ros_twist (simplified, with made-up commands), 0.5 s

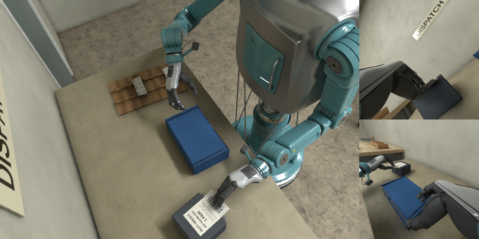R 407 -36 116, -31 48 -82, 90 44 -8, 60, tips 15 9 125, 22 84 126, 4 85 126. L 498 321 84, 80 18 -57, -56 -12 -82, 0, tips 15 -39 124, 21 -53 126, 4 -54 125. Base. Camera 653 541 902, -19 -54 -82, -89 45 -9

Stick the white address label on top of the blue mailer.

right_twist: {linear: {x: 0.000, y: 0.000, z: 0.000}, angular: {x: 0.00, y: 0.00, z: 0.00}}
right_gripper: {position: 0.060}
right_thumb: {thumb_x: 0.000, thumb_y: 0.000, thumb_z: 0.000}
right_index: {index_x: 0.000, index_y: 0.000, index_z: 0.000}
right_middle: {middle_x: 0.000, middle_y: 0.000, middle_z: 0.000}
left_twist: {linear: {x: 0.005, y: 0.001, z: 0.018}, angular: {x: -0.01, y: 0.00, z: -0.01}}
left_gripper: {position: 0.000}
left_thumb: {thumb_x: 0.000, thumb_y: -0.001, thumb_z: -0.001}
left_index: {index_x: 0.000, index_y: 0.003, index_z: -0.001}
left_middle: {middle_x: 0.000, middle_y: 0.003, middle_z: -0.001}
cmd_vel: {linear: {x: 0.000, y: 0.000}, angular: {z: 0.000}}
